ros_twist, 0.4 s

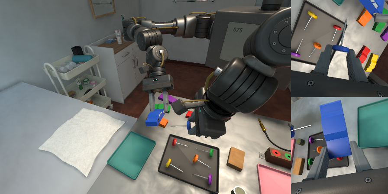R 571 -100 157, 52 57 -64, 50 -81 -31, 40. L 573 39 184, -13 -38 -92, -73 -59 35, 29. Camera 847 169 517, -49 -62 -61, -75 66 -6

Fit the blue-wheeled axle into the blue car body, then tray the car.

right_twist: {linear: {x: 0.004, y: 0.001, z: -0.002}, angular: {x: -0.01, y: -0.01, z: -0.02}}
right_gripper: {position: 0.000}
left_twist: {linear: {x: 0.031, y: -0.050, z: 0.030}, angular: {x: -0.07, y: 0.14, z: 0.04}}
left_gripper: {position: 0.000}
